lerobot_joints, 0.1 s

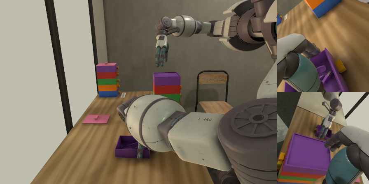R joints 113 100 -88 128 119 -69 -47, 420 -401 333, -3 -2 -100, 32 95 -3, 119, tips 21 -19 149, 30 135 151, 6 135 152. L joints 80 46 -86 107 88 -48 -41, 560 46 27, 0 0 -100, 6 100 0, 119, tips 21 18 150, 30 -132 153, 6 -123 154. Torso joints 500. Base. Camera 540 757 509, 3 -95 -31, -100 -3 -3
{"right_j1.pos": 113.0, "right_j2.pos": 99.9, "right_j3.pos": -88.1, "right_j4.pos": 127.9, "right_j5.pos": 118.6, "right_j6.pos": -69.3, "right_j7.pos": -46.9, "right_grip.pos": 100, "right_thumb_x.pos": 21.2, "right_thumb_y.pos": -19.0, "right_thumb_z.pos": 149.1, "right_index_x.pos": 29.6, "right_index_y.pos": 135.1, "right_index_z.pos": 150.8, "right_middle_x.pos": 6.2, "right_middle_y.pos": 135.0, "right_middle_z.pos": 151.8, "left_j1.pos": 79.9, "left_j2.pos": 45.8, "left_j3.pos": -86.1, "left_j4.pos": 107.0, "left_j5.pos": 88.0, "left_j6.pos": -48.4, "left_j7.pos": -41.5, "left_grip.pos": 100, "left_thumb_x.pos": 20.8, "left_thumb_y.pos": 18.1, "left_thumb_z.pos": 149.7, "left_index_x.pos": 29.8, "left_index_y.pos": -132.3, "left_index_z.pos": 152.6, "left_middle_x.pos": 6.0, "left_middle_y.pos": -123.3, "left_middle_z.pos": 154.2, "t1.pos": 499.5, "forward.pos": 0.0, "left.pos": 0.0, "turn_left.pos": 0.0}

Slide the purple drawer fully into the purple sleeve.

{"right_j1.pos": 113.0, "right_j2.pos": 99.9, "right_j3.pos": -88.1, "right_j4.pos": 128.0, "right_j5.pos": 118.6, "right_j6.pos": -69.3, "right_j7.pos": -46.9, "right_grip.pos": 100, "right_thumb_x.pos": 21.0, "right_thumb_y.pos": -19.1, "right_thumb_z.pos": 149.1, "right_index_x.pos": 29.7, "right_index_y.pos": 135.0, "right_index_z.pos": 150.8, "right_middle_x.pos": 6.0, "right_middle_y.pos": 134.8, "right_middle_z.pos": 152.5, "left_j1.pos": 79.9, "left_j2.pos": 45.8, "left_j3.pos": -86.1, "left_j4.pos": 107.0, "left_j5.pos": 88.0, "left_j6.pos": -48.4, "left_j7.pos": -41.5, "left_grip.pos": 85, "left_thumb_x.pos": 21.8, "left_thumb_y.pos": -1.0, "left_thumb_z.pos": 155.7, "left_index_x.pos": 29.8, "left_index_y.pos": -121.3, "left_index_z.pos": 156.6, "left_middle_x.pos": 6.0, "left_middle_y.pos": -119.3, "left_middle_z.pos": 155.2, "t1.pos": 499.5, "forward.pos": 0.0, "left.pos": 0.0, "turn_left.pos": 0.0}
